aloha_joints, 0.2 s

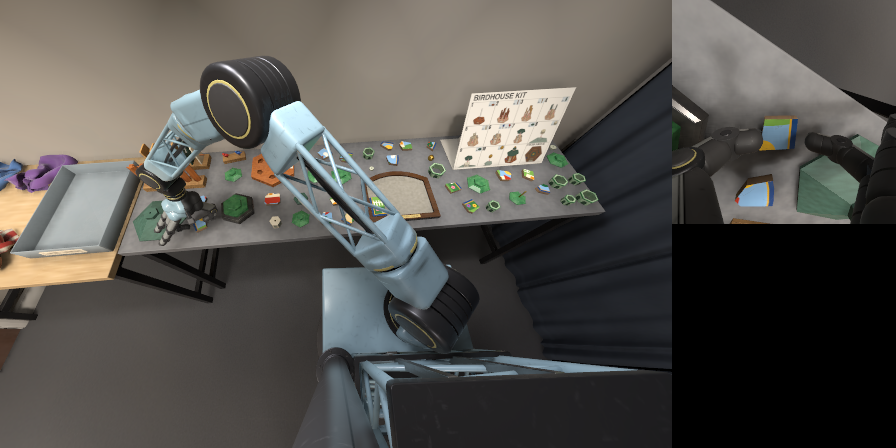R joints -46 54 24 81 -15 43 -51, 413 726 29, -10 14 -99, -52 84 17, 46, tips 0 -35 157, 30 122 160, 0 33 160, -30 123 158. Torso joints 471. Base. Head -2 63. Camera 3 202 802, 45 -1 -89, -3 -100 0
[-0.808, 0.946, 0.416, 1.422, -0.263, 0.755, -0.888, 0.30, 0.000, -0.035, 0.157, 0.030, 0.122, 0.160, 0.000, 0.033, 0.160, -0.030, 0.123, 0.158, 0.471, 0.000, 0.000, 0.000, -0.031, 1.099]

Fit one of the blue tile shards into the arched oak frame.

[-0.812, 0.965, 0.411, 1.421, -0.268, 0.735, -0.887, 0.30, 0.000, -0.036, 0.157, 0.030, 0.126, 0.156, 0.000, 0.034, 0.160, -0.030, 0.125, 0.157, 0.471, 0.000, 0.000, 0.000, -0.028, 1.099]
